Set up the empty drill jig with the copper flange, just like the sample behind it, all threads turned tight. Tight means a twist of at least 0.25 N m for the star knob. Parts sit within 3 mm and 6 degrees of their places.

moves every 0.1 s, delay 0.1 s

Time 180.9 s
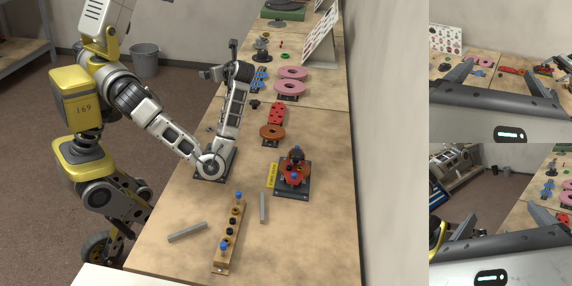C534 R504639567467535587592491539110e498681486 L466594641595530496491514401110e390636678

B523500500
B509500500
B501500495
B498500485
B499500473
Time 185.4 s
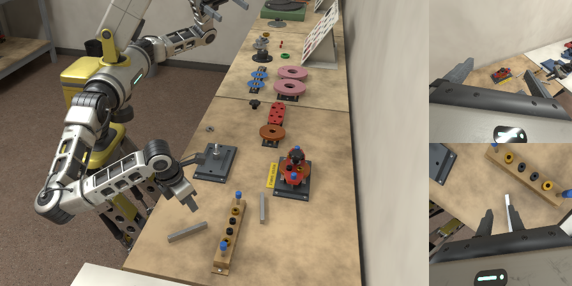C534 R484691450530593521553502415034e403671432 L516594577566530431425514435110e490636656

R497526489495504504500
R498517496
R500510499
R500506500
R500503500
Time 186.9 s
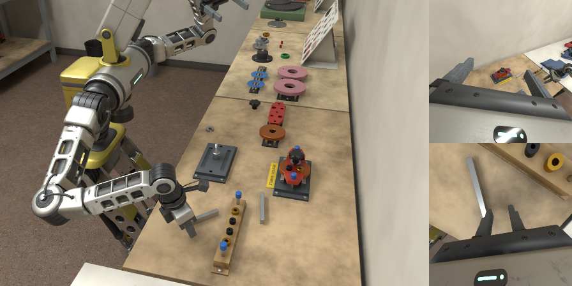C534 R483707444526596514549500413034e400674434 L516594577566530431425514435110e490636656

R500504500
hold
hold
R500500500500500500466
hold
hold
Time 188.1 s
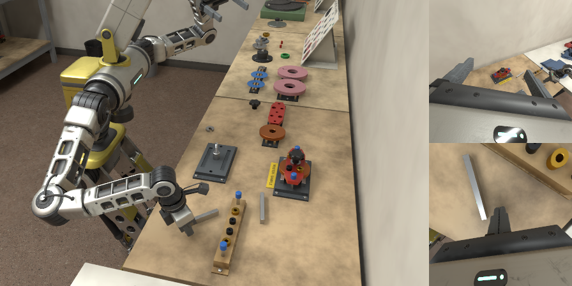C534 R483709444526596514548500412015e399675434 L516594577566530431425514435110e490636656

hold
R500497500
R500491500
R500486500
R500485500
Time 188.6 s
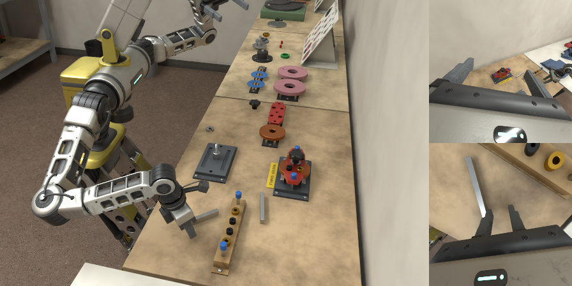C534 R483706444526596514548500412034e400674434 L516594577566530431425514435110e490636656

R500489500e504499499
R500495500
hold
hold
R500500504
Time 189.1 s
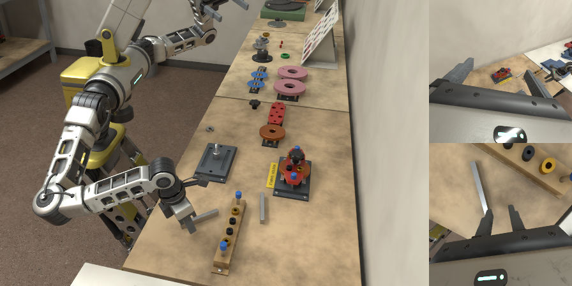C534 R483702444526596514548500412034e401673433 L516594577566530431425514435110e490636656

R499501509
R497501516
R496501521
R496500518
R497501512
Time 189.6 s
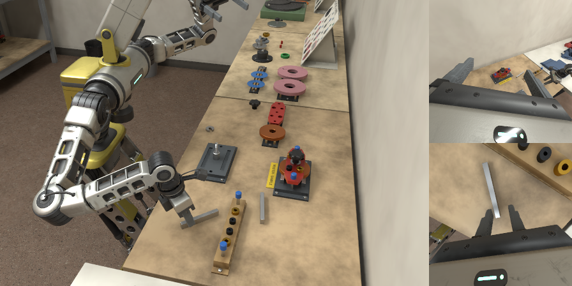C534 R482702452526596514548499412034e400674434 L516594577566530431425514435110e490636656

R499507506
R500512502
R500513500
R500511500
R500507499
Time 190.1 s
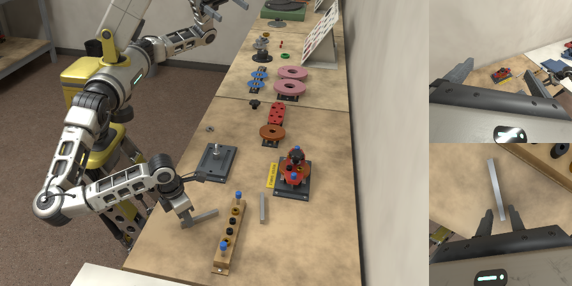C534 R482707454526596514548500412034e399676435 L516594577566530431425514435110e490636656

R500504499
R500501500
hold
R500500500501501500466
R500500500
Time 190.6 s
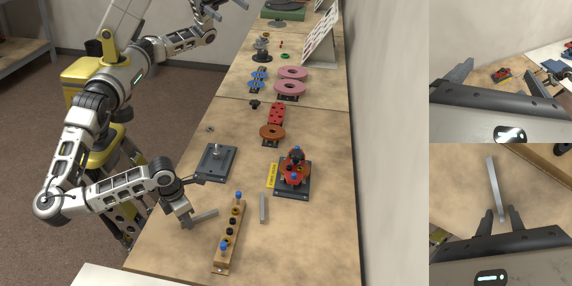C534 R482709454526596514548500412034e399676435 L516594577566530431425514435110e490636656

R500500500500500500500
hold
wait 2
R500496500
R500491501
R501481507500498500500
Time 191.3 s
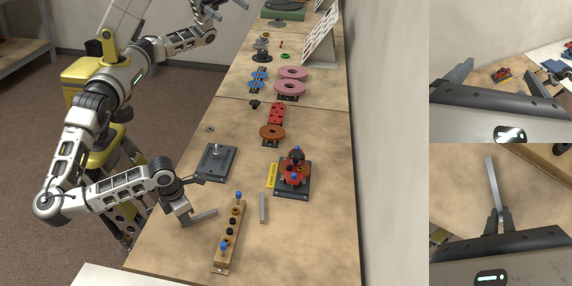C534 R482708454526596514547500412011e399676435 L516594577566530431425514435110e490637656

R503474515500495500500
R505471528500491500500e523491493
R507473540500488499500e531493495
R508477547501486499500e535492496
R508480549501485499500e540495500
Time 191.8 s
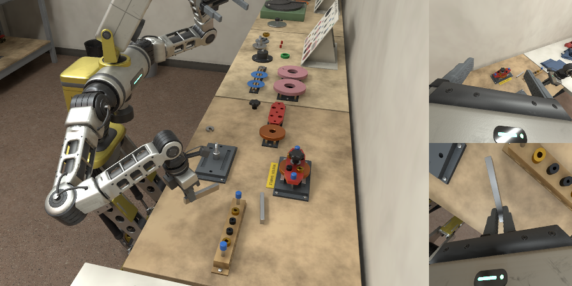C534 R484694468523596517560500420011e409672432 L516594577566530431425514435110e490636656

R508483551501485499500e544497504
R509484551501485500500e548494507
R509484550501484500500e549491510
R509484550501484499500e549486513
R508485551501485499500e547483515
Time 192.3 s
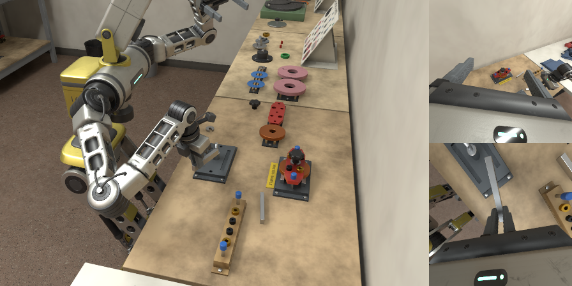C534 R488686496516596524581500442011e435668435 L516594577566530431426514435110e490636656

R508487551501485499500e547485522
R509492551501484500500e544488525
R508500550501485500500e538491527
R507514543501487499500
R506527535501489499500
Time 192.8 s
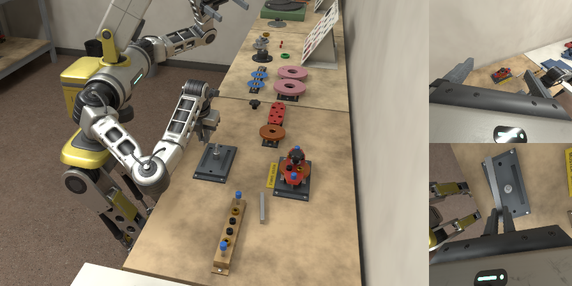C534 R492683524509596527595500468011e460661448 L516594577566530431425514435110e490636656

R503533521501494500500
R501532509501497500500
R501524502
R501514500
R500508500
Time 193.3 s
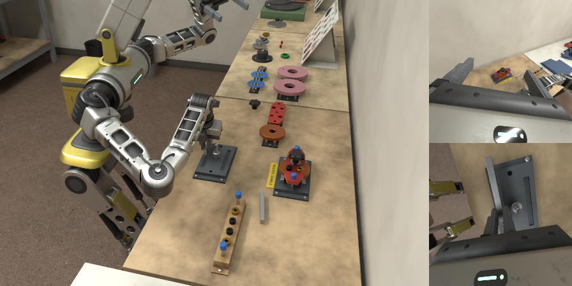C534 R494698532507596528597500476011e463668454 L516594577566530431425514435110e490636656

R500505500
R500503500
hold
R500500500
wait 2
R500504499501500499500
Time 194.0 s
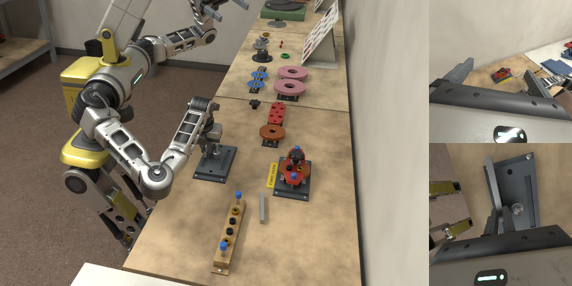C534 R494701532507596528597500476011e462670454 L516594577566530431425514435110e490636656

R500508499
R500508499
R501506500
R500504500
R500504499
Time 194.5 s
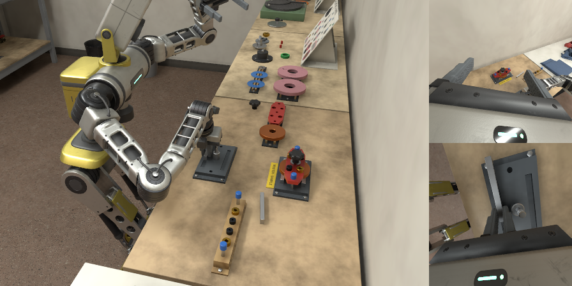C534 R494704532508595530597500476011e460671453 L516594577566530431425514435110e490636656

R500504499
hold
hold
R500504500498501501510
R500504500498501501507
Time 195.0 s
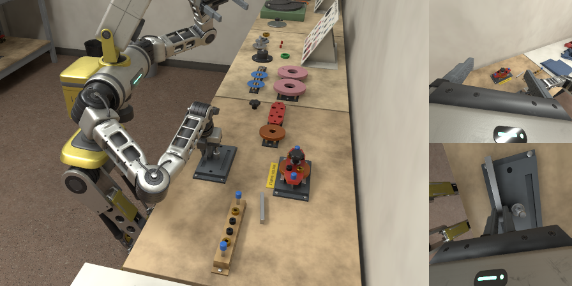C534 R494704532508595531597500476011e459672453 L516594577566530431425514435110e490636656

hold
hold
hold
hold
R500493500
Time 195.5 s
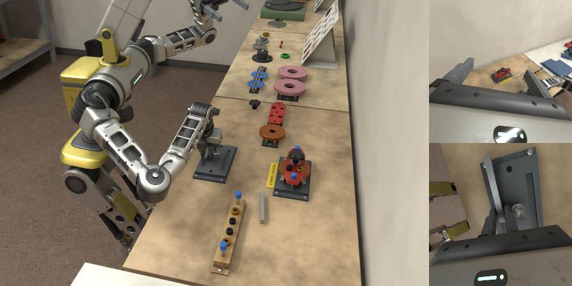C534 R494705532507595529597500476018e460672453 L516594577566530431425514435110e490636656

R500484499
R500473499
R501463498
R504456495500499500500
R507454491
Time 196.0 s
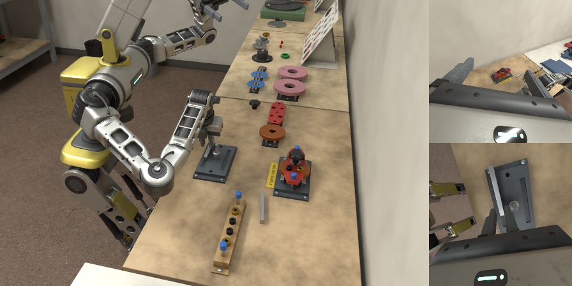C534 R495691531507595529597500476018e463667453 L516594577566530431425514435110e490636656

R512457483501498500500
R517464475501498500516e498476489
R522479467501498500500e492483486
R526494462501497500500
R528506460501497500500
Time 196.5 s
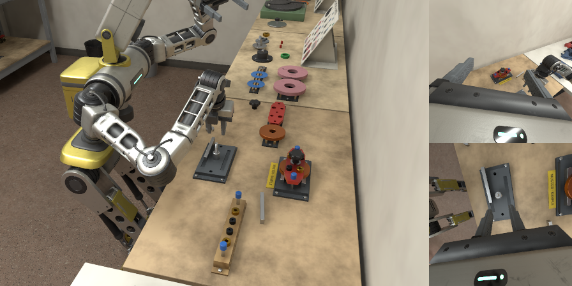C534 R504673518507595531598500479034e464655449 L516594577566530431425514435110e490637656

R528513460501498500500
R527516461501498499500
R526518461501497499500
R527518461501497499500
R527517462501497499500
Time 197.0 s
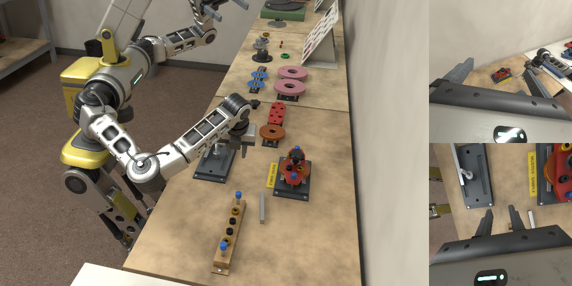C534 R519681496505594534599500485034e458656445 L516594577566530431425514435110e490637656

R526518463501497500500
R526521463501497500500
R525525465501498499500
R522527469501498499500
R515527478
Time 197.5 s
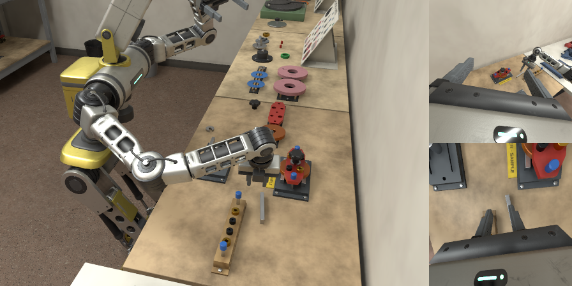C534 R533693475503593537599501490034e461657447 L516594577566530431425514435110e490636656

R509524489499499499500
R504517496
R501510499
R500505500500500500500
R500503500
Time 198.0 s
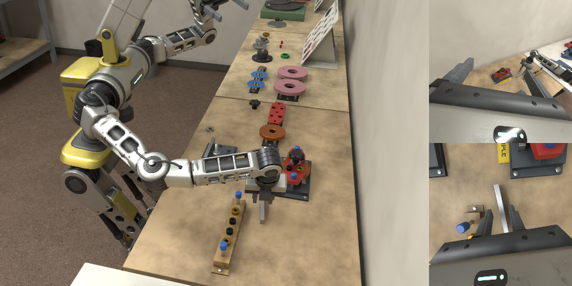C534 R536702470503593537600500491034e463659450 L516594577566530431425514435110e490636656

hold
hold
hold
R501505500
R501511500
R500512501
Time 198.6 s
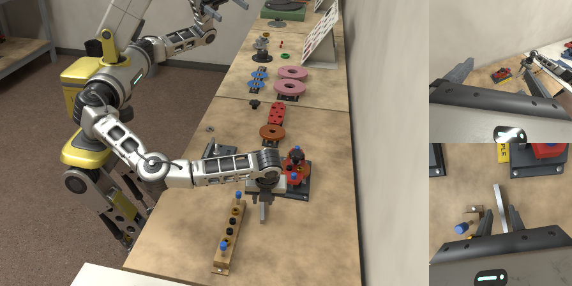C534 R537704470503593537600500491034e463660450 L516594577566530431425514435110e490637656

R500510500
R500507500
R500504500
hold
hold
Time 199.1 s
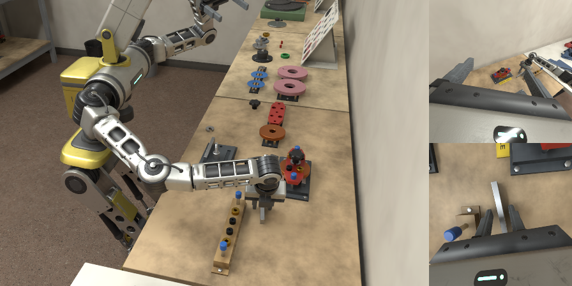C534 R537708471503593537600500491034e463662451 L516594577566530431425514435110e490637656

R500500500500500500466
hold
hold
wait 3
R500496500
R500490501
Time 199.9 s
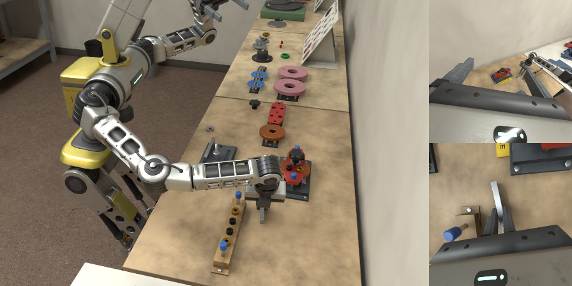C534 R537709471503593537600500491011e463662451 L516594577566530431425514435110e490637656

R498481506
R494475514500501500500
R488474527500502500500
R482478538500503500500
R479484543500503500500
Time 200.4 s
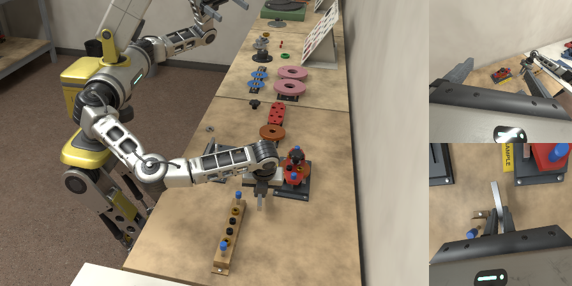C534 R534699477504593536599500490011e461660448 L516594577566530431425514435110e490637656

R479488546501504500500
R480490547501504500500
R479491547501503501500
R479492547501503501500
R479494546501504500500
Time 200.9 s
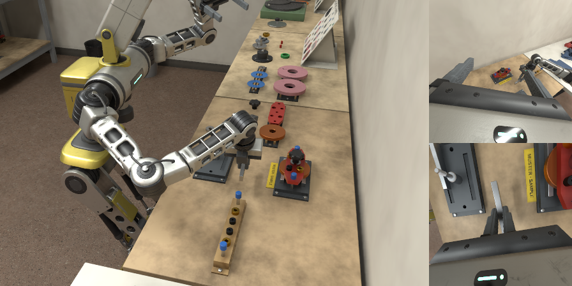C534 R522692502507593536599500483011e459662447 L516594577566530431425514435110e490637656

R479499546500504500500
R480504543500503500500
R486512532501502500500
R492518520501502500500
R496517509
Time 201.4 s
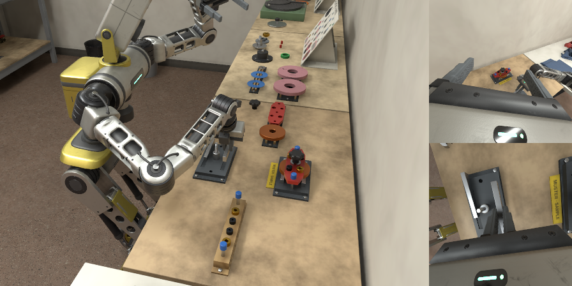C534 R512693526509593536597500477011e463665453 L516594577566530431425514435110e490636656

R498512502
R500508499
R500505500
R500503500
hold
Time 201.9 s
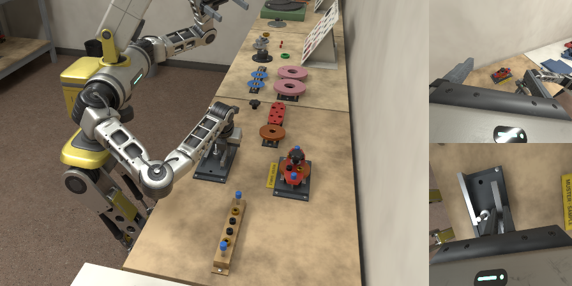C534 R511700528509593536597500476011e462669454 L516594577566530431425514435110e490636656

hold
R500500500
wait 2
R500504499
R500508499
R500508499
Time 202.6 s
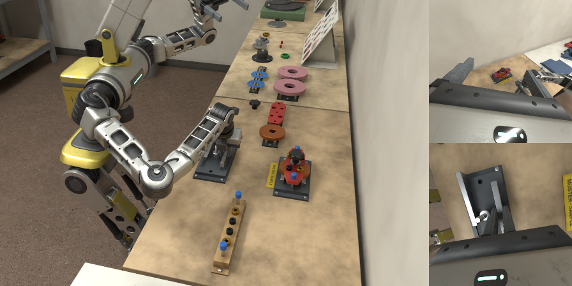C534 R511701528509593536597500476011e462669454 L516594577566530431425514435110e490637656

R500506500
R500504500
R500502500
R500501500
hold
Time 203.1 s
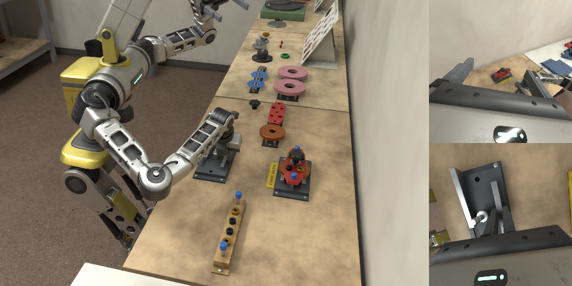C534 R511705528509593536597500476011e461671453 L516594577566530431425514435110e490636656

hold
R500501500500500500510
R500501500500499500507
hold
hold
hold
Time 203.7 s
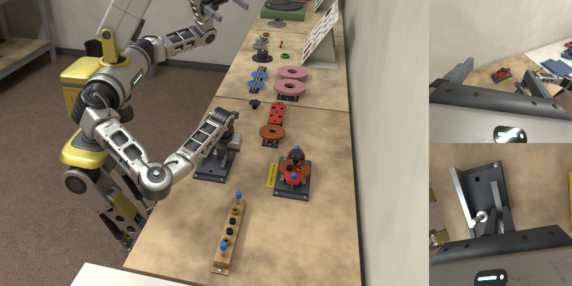C534 R511705528509593536597500476011e461670454 L516594577566530431425514435110e490637656

hold
hold
hold
R500493500 L503507500501500501500
R500485498500501500500 L507516499503500503500
R499477492500506500500 L512528498505499506500
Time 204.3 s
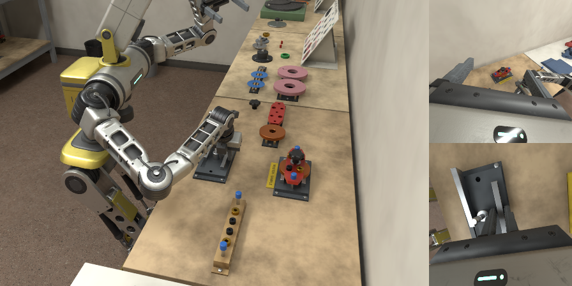C534 R511703528509593536597500476018e461670454 L517596577566531431425514435110e489637656

R497473485500511501500 L517539497506498508500
R496476478500515501500 L519545497507499509500
R496481475500518500500 L520548497508499510500
R495486473500518500500 L520548497508498510500
R495489473499518501540 L520547497508499509500
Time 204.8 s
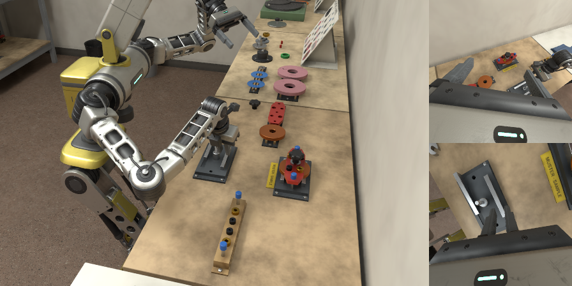C534 R509691517518593533588500452018e458664447 L527619575560550438425510435110e489645657

R495490473499519501540 L520547497508499510500
R495491473500519501540 L520548497508498510500
R495492472500518501523 L519547497509498509500
R495493472500518500500 L519547498509499509500
R495493473499518500500 L520547498508499510500
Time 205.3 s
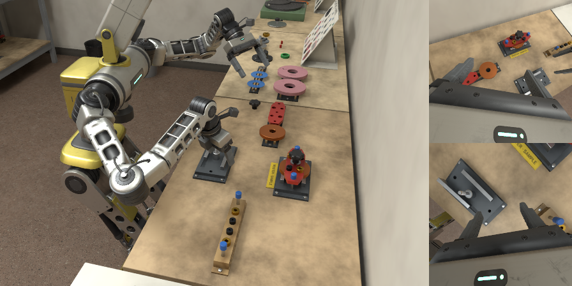C534 R506685502527593524565501424080e448661438 L538646573551570449425507434110e490652654

R495493473499518501500 L520547498508498510500
R495492472500519501500 L519546498508498509500
R494492472500519501500 L518546497508499509500
R494493473499518500500 L519546497508499510500
R494493472499518500500 L519546498507498509500
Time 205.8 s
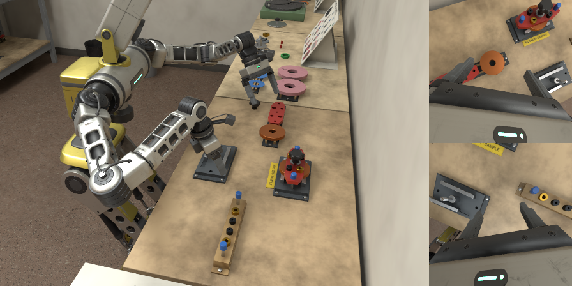C534 R503681486533594513534501406080e438656432 L549672572537585462426502433110e493658648

R494493472500518501500 L517547498507498508500
R494492473500518501500 L514545498506499507500
R494492473500518500500 L510537499504500505500
R494493474499517500500 L505528500502500502500
R495495481499513501500 L502518500
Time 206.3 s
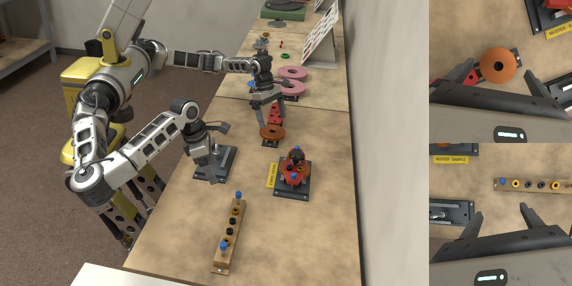C534 R499677471535594501500501400080e429652429 L557696571525593472427500432110e496664639

R498497488500508501500 L500510500500499500500
R499498494500504500500 L500505500
L500503500
hold
hold
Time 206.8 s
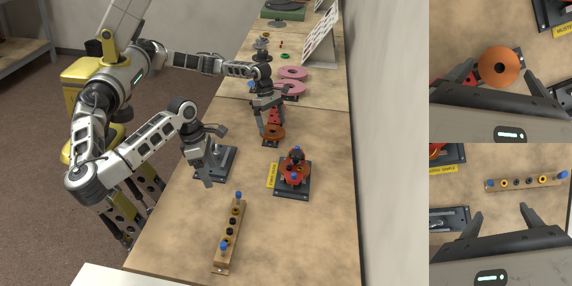C534 R498676466534594496489500401080e426651428 L557700571526593473427500431110e496666638

hold
L500505500
L500511501
L500512501501500500500
L500510500
L499507499
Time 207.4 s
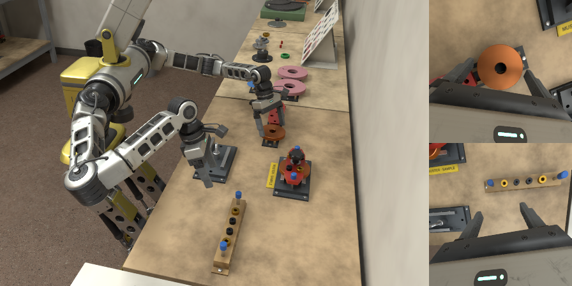C534 R498676466534594496489500401080e426651428 L557704572526593473427500431110e495667638

L500504500
hold
L500500500
L500500500500500500479
L500500500
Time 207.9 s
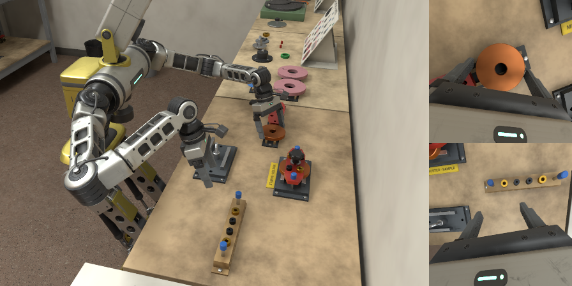C534 R498676466534594496489500401080e426651428 L557706571526593473427500431110e495668638

hold
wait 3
L500495500
L499489499
L494477495499499499500
L486467488499497499500
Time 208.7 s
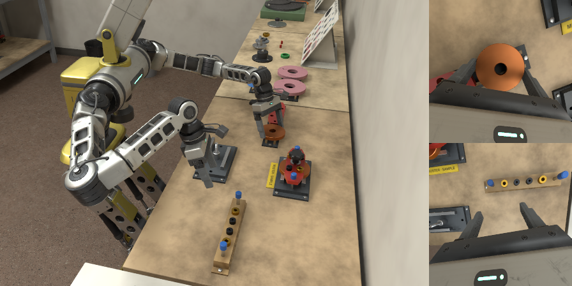C534 R499676466534594496489500401080e426651428 L557705572525593474427500431098e495668638

L475465481500494500500
L467470474500491500500
L462477471499490499500
L461482469499490499500
L460485469500490500500
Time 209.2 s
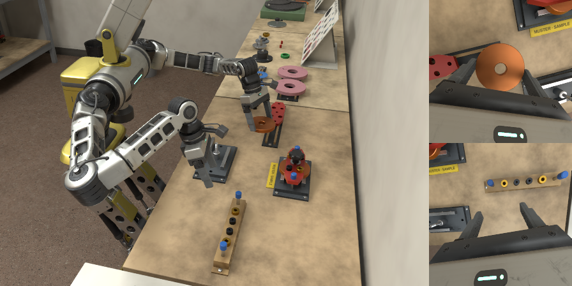C534 R499676466534594496489500401080e426651428 L542691560529593477437500422098e498664634

L460485469500490500500
L460486469499489500500e510489471
L460487469499489500500e511477471
L460489469500490500500e511469469
L460492470500490500500e509466467
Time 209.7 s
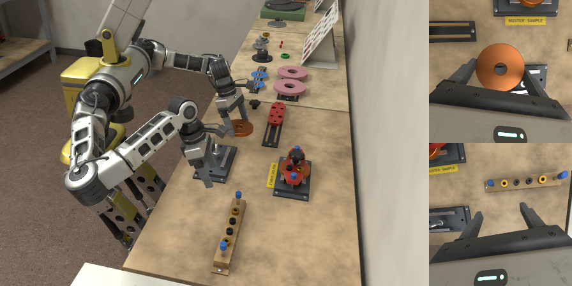C534 R499676466534594496489500401080e426651428 L520684543533593483454500411098e503659619

L463500473499490500500e505472468
L470508478499492500500e502478474
L482518487500496500500e500488484
L493522495500498500500e500501496
L499519500e500506502
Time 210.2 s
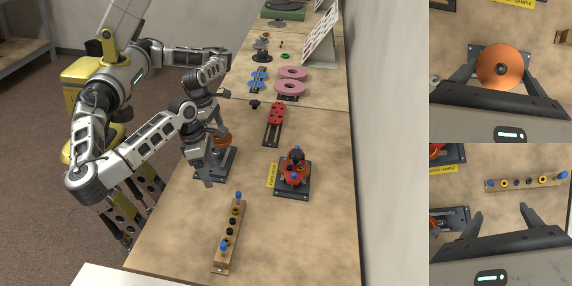C534 R498676466534594496489500401080e426650428 L503688530535593489468501405098e506646604

L500511501
L499505500
L499502500
L500501500
hold
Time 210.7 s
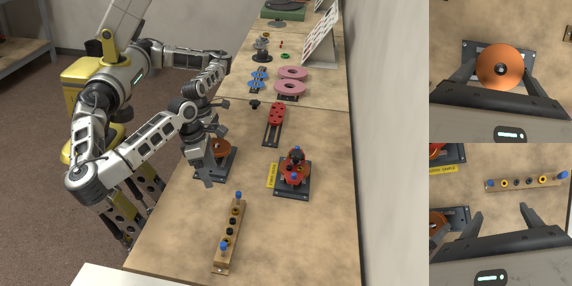C534 R498676466534594496489500401080e426651428 L503695529535593489469500405098e505649604

hold
hold
L500503500
L500509500
L499510500
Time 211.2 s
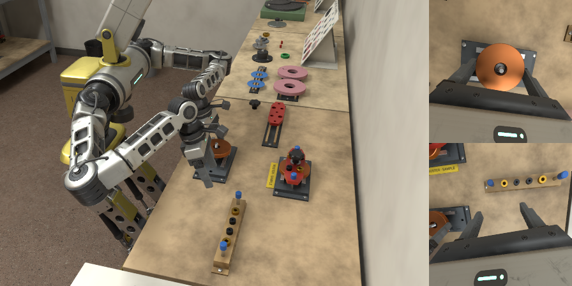C534 R498676466534594496489500401080e426651428 L503697529535593489469500405098e505650604

L499507500
L500505500
L500501500
hold
hold
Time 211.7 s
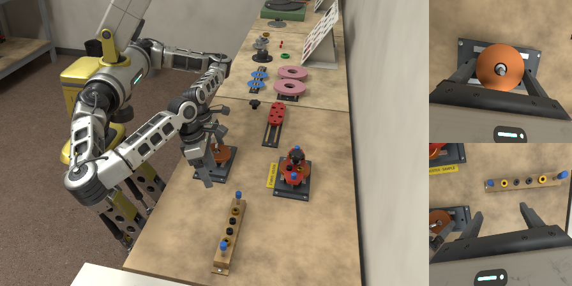C534 R498676466534594496489500401080e426651428 L503701529535593489469501405098e505652604

L500503500499500500512
hold
hold
hold
hold
R500500500
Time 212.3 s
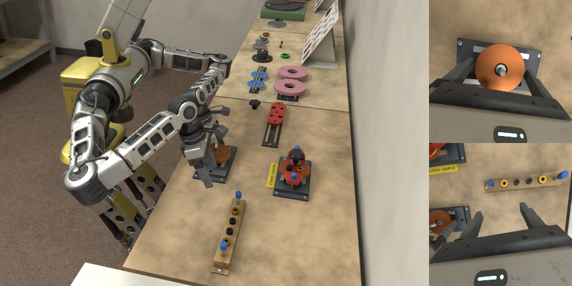C534 R498676466534594496489500401080e426651428 L503702529535593488469500405110e505653605

hold
hold
L500493500
L501485501
L504474504500502500500
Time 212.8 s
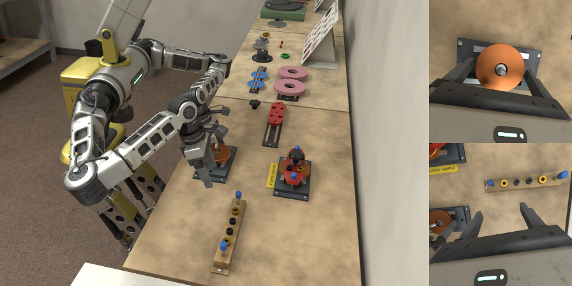C534 R498676466534594496489500401080e426651428 L503700529535593488469500405110e505652605

L508466510501506501500
L516468519501511501500
L523476528501515500468
L526486532501517500500
L527493533501518501500
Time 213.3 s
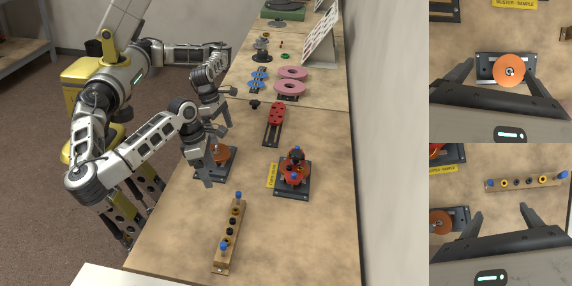C534 R498676466534594496489500401080e426651428 L510685538533593484454501411105e505644617

L527499533501519501500
L527502533501518500500
L527504533501518500500
L527504533501519501500
L527504533501519501500
